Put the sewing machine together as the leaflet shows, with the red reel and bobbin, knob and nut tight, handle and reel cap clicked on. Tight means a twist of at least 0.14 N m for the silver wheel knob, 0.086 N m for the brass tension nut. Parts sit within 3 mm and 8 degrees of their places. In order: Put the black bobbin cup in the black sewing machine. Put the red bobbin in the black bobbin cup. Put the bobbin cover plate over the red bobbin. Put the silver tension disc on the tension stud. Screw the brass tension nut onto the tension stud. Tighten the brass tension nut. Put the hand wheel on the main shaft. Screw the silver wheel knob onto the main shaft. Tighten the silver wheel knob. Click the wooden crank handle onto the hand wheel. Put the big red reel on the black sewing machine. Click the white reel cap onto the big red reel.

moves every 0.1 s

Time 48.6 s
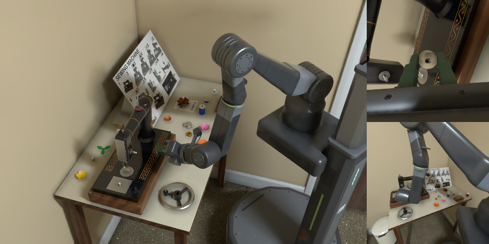C542 R474770512427543553562575524027e534656497

R486488485525480505500
R486487483525480506500
R486487482524481507500
R486488483523483509500
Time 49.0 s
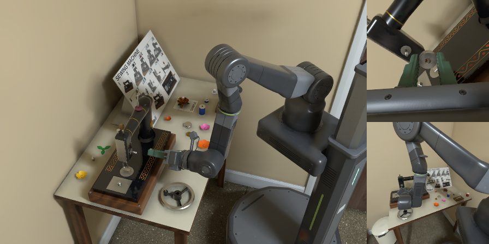C542 R468764504410517541542562566027e530664495

R487489486520486509500
R488491489515490507500
R490494494509493505500
R493497498504496503500
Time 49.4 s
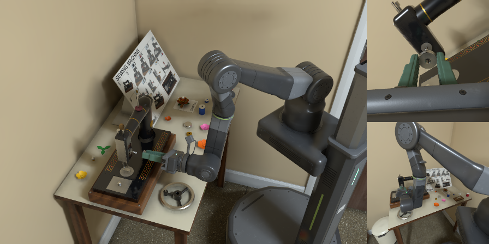C542 R463761499405502530527551582027e525671498

R496499500502499501500
R499499501
hold
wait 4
R500500502
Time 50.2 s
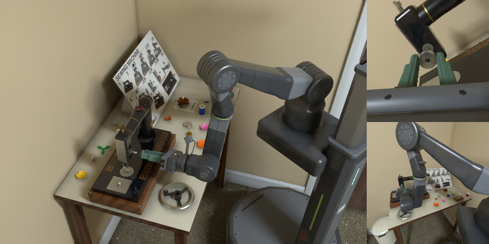C542 R462761499404500530526550583027e524671498

hold
hold
hold
R498499501
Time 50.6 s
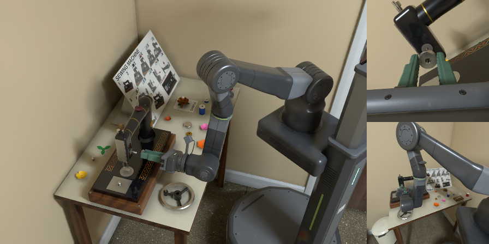C542 R461761500404500530526550583027e524672499

R495500501
R492500502
R490500503
R490499503
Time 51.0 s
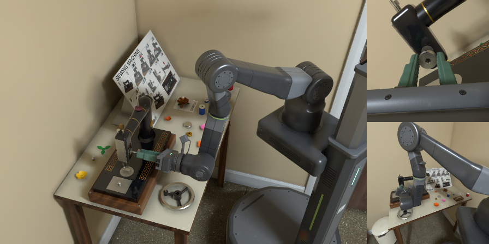C542 R457761501405500530526550583027e523672500

R492499503
R492499504
R491499504
R491499503
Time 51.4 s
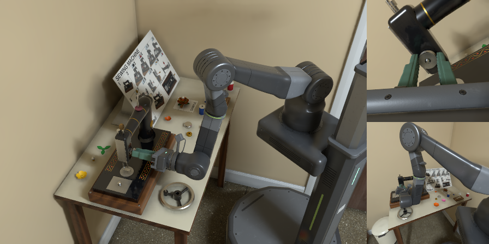C542 R453761502405500530526550583027e521673503

R493499503
R495499502
R497499502
hold
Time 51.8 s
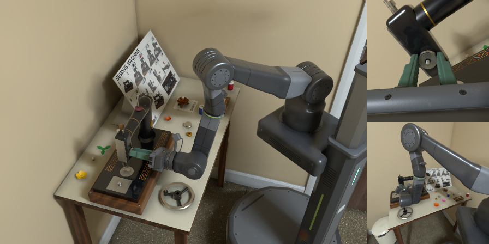C542 R451761502404500530526550583027e521673504

hold
R499499501499500501515
hold
hold
hold
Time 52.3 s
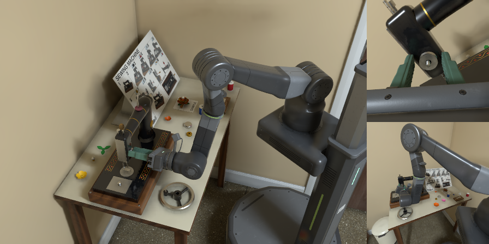C542 R451761502405500530526551582042e520673504

hold
hold
R503500500
R507500499
R513500498501500499500
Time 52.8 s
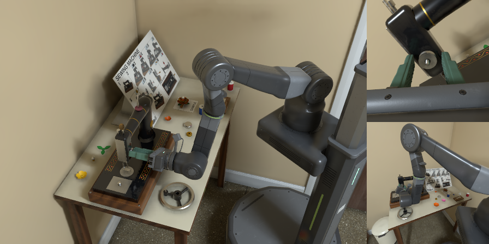C542 R452761502405500530526551582042e521673504

R519500498502501497500
R524502502503503493500
R528505509504505488500
R529509519506508483500
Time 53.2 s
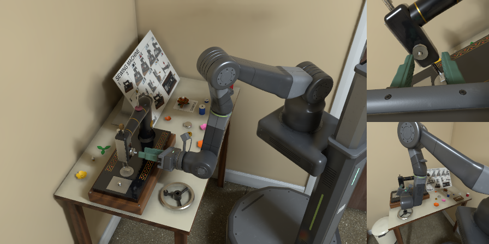C542 R462763503406509534534543583042e525668500

R527512529506511477500
R525514536504513473500
R525514540502514472500
R524514542498515472500
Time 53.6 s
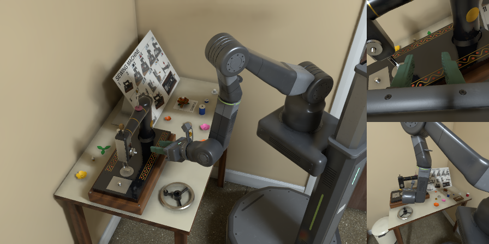C542 R473769518423539551561519577042e530657502

R524515543493516473500
R525515542489517475500
R525513541485518478500
R525512540482519481500
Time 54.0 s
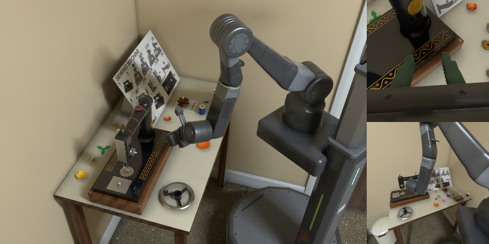C542 R484775536458571557582502557042e533647513

R524512539480520485500
R523511536479522489500
R522510535479523492500
R521510534480524495500
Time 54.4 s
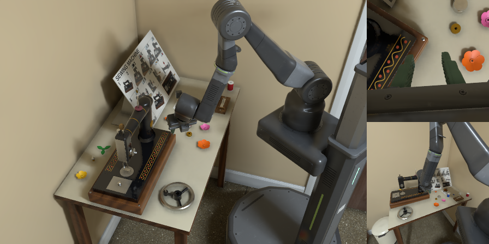C542 R494781553489592539596500528042e533642528

R520510534480525498500
R518511532481526500500
R516513530483525501500
R514515524486522501500
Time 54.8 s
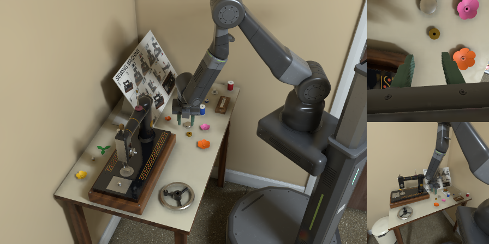C542 R501786567499599512599502490042e532642544

R510514519489518501500
R507512512493512500500
R505509506496506500500
R503505502
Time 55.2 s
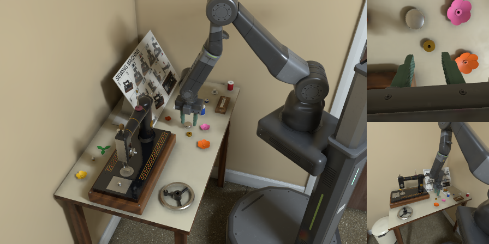C542 R504792573500600500596500471042e529646554

R502501501500501500500
hold
hold
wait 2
R501499499
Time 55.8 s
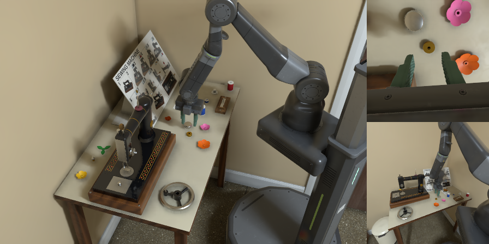C542 R504792573500600500595500470042e529646554

hold
hold
hold
R501502499
R501507499
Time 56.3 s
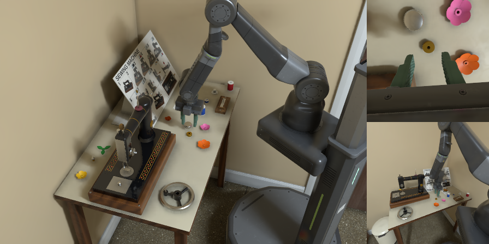C542 R504793573500600500595500470042e529647554

R501513499
R501517499
R502520499
R502522499
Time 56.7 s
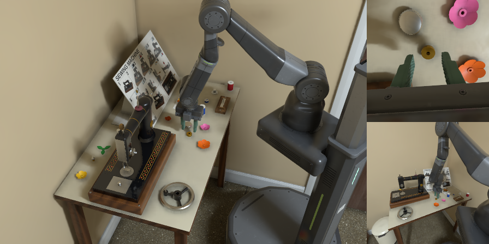C542 R504800573500600500595500470042e524653554

R501519499
R500513500
R501507500
R501503500
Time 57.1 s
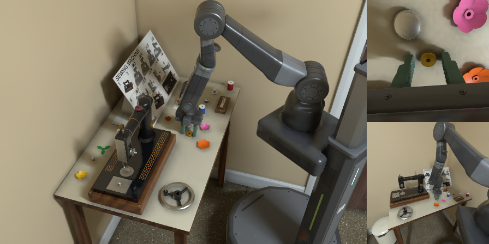C542 R504807572500600500595500470042e520658554

R501501500
hold
hold
R501499500500500500494
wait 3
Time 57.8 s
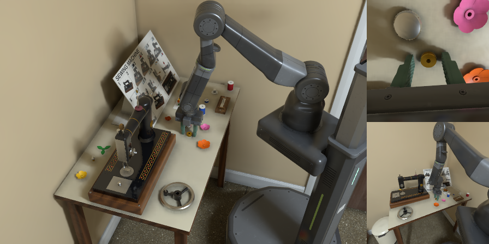C542 R504807572500600500595500470037e520659554

R502499500500500500494
hold
R501499500500500500494
hold
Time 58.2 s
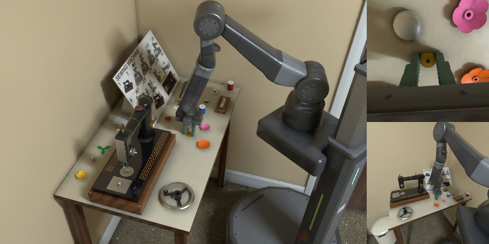C542 R504807573500600500595500470025e520659554

R501500499500500500494
hold
R501499500
R501494500
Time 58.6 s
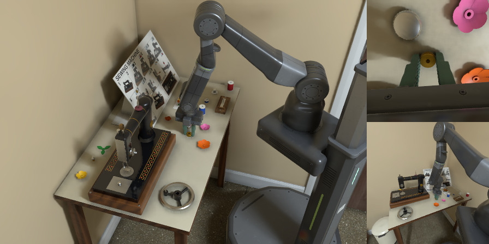C542 R504807572500600500595500470024e520659554

R501488500
R501480499500498501500
R501473498501496500500
R500471495502491499500
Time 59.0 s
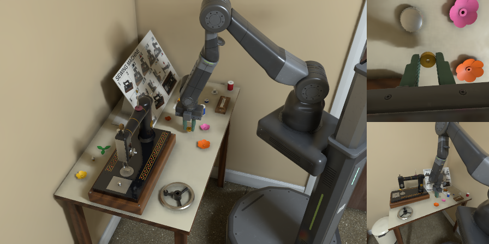C542 R504799572500600501596500473024e524652553

R499472493503484499500
R497477490505477498500
R497483487507472498500
R496487486507470498500
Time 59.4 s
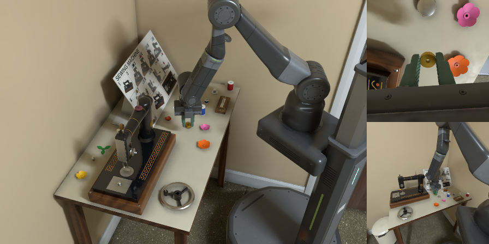C542 R502788567501600510599498512024e530644546

R496488486507469497500
R496489486508468496500
R495490485508468496500
R494491485508468496500
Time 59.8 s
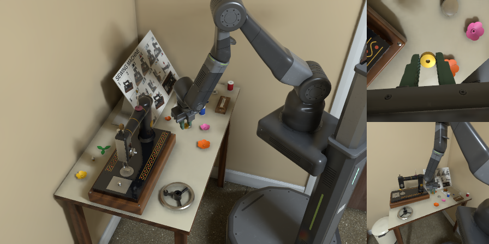C542 R500784560499598522582488556024e532642537

R495492485508469496500
R494492485509469495500
R493493486509469495500
R493494486510470495500
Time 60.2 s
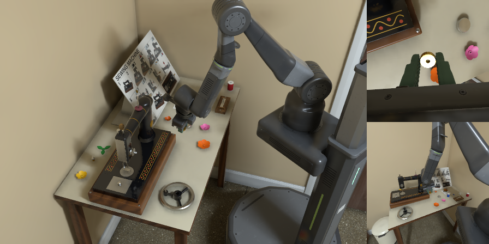C542 R497781555494594532550475583024e534641530

R493494485511470494500
R492494485511470494500
R491495486512470494500
R490495485513471493500
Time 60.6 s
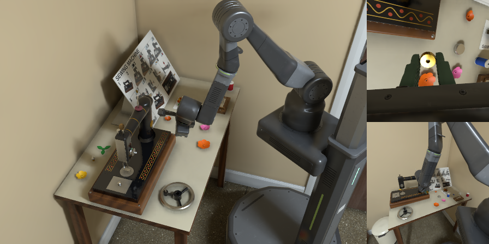C542 R493779547484587546500454589024e535642523

R490495485514471493500
R490495485515471494500
R489494484515472494500
R488493483516473494500
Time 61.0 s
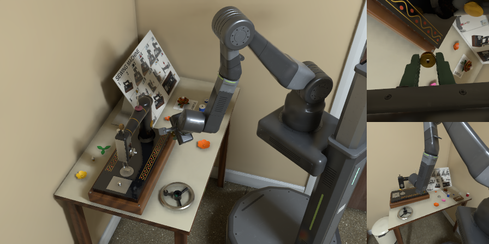C542 R488777541472579554464439570024e534645515

R488494483517473495500
R488494482518473495500
R487493482519474496500
R486492480520475497500
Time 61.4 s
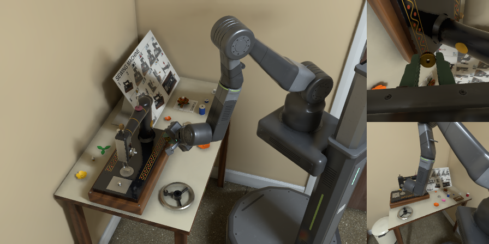C542 R481774531451564560435428524024e534649509

R486492479521475497500
R486491478522476498500
R486490477523477499500
R486490475524477501500
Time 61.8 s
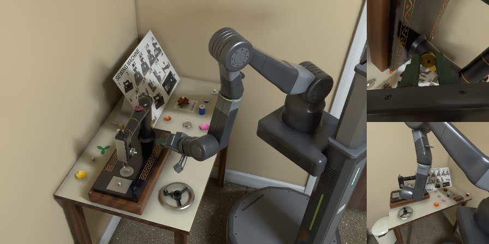C542 R475769521431544557433430474024e532655502

R486490474524478502500
R486489473525479504500
R485488471525480506500
R485489471524482507500
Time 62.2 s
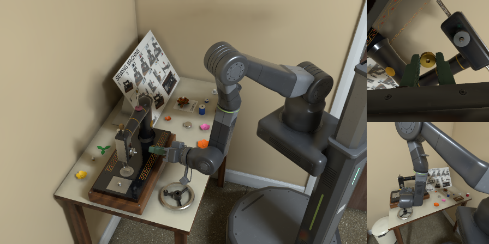C542 R468765508413519545453445431024e529663497

R486489473523484507500
R487491479518487507500
R489493486512491506500
R491496493507495504500
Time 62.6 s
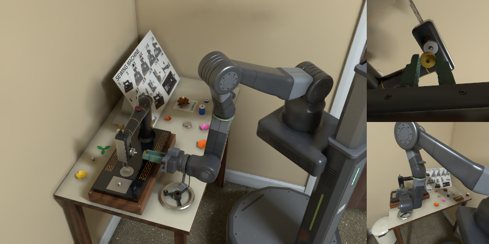C542 R463762500405502532470460414024e525671497

R494498498503498502500
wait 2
R501499500500500500500
hold
R500499501
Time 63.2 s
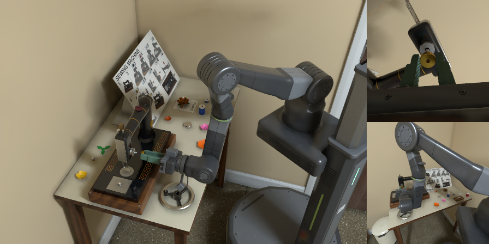C542 R461761499405500531472462412024e524672497

R499499502
R496499503
R493500503
R491500504
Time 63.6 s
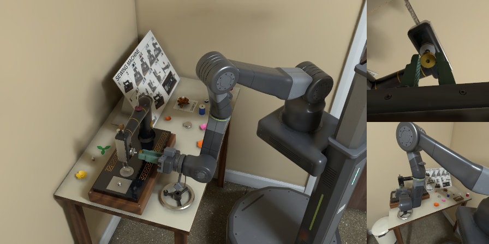C542 R459761500405500531472462412024e523672499

R491499504
R492499504
R494499503
R495499502
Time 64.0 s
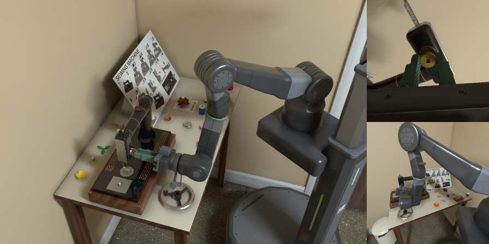C542 R456761501405500531472462412024e522673501

R496499502
hold
R499499501
R499499501500499500500
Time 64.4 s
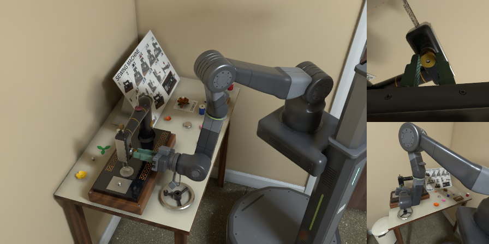C542 R455761501405500531472462412024e522673502

R499499501500499500504
R499499501500500500500
hold
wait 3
R499499501489500504500
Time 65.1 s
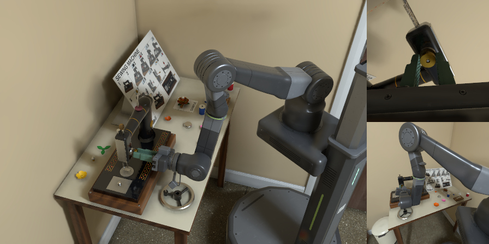C542 R455761501405500530472462412024e522673502

R499499501476500508500
R499499501463500512500
R499499501453500515500
R499498501449500516500
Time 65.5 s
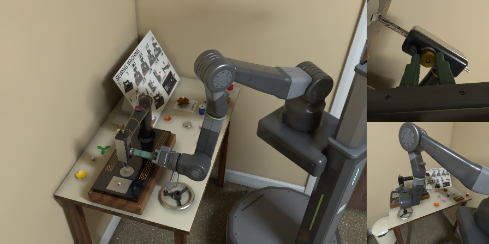C542 R455761501405500530484414451024e522673502

R499498501448500516500
R499498501448500517500
R499498501448500517500
R499498501448500517500
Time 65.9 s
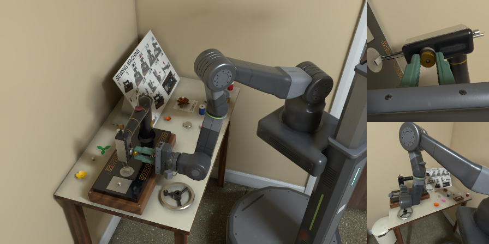C542 R455761501405501530508404527024e522672502

R499498501448500517500
R499498501447500517500
R500498501447500517500
R500498501448500517500
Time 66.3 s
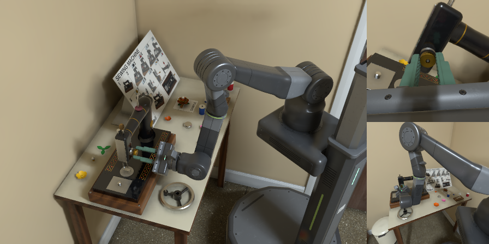C542 R455761501404501529526456586024e522672502

R500498501448500517500
R500498501448500517500
R500498502448500517500
R500498502448500517500
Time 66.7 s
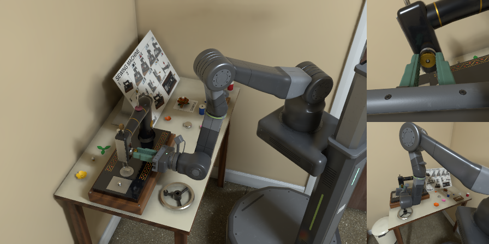C542 R455761501404500529527537589024e521672503

R500498502448500517500
R500498502448500517500
R500498502448500517500
R500498502449500517500
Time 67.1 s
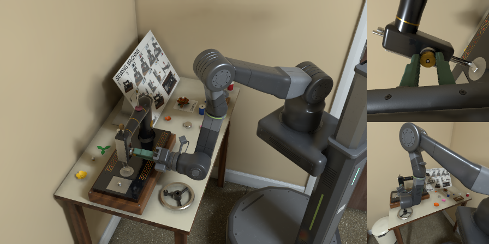C542 R455761501404499529510594534024e521673503

R500499502449501516500
R500499502448500516500
R500499501448500517500
R500499501448501517500
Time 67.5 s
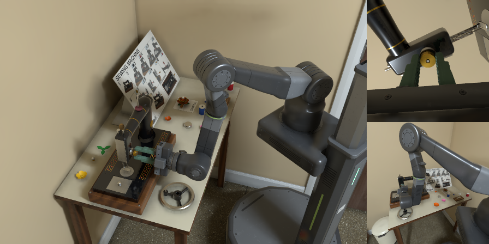C542 R454761501404499529489594467024e521673502

R500499501448500516500
R500499501448500516500
R500499501450500516500
R500499501459500513500
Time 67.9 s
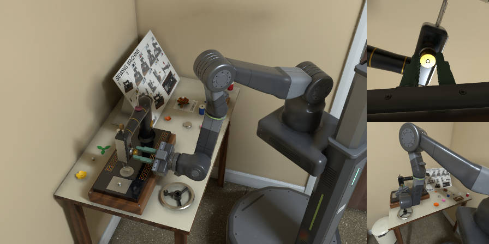C542 R454761501405500530471531409024e521673502

R500499501471500509500
R500499501485500505500
R500499501495500502500
hold
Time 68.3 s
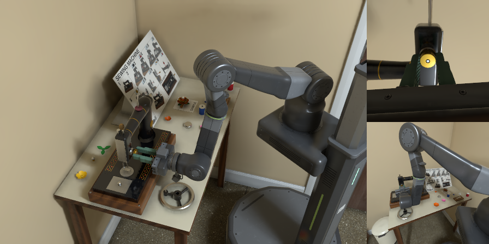C542 R454761501405500530470510405024e522673502

hold
R500499501500500500510
R500499501500500500509
hold
R500499501501500500500
hold
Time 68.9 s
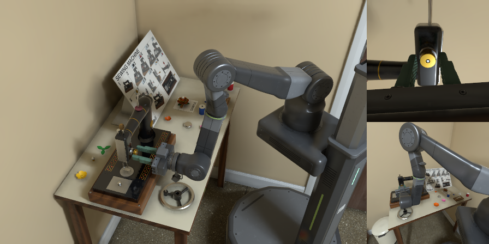C542 R454761501405500530470510405033e521673502

hold
R501499501506500498500
R502499500517500495500
R503499500531500490500
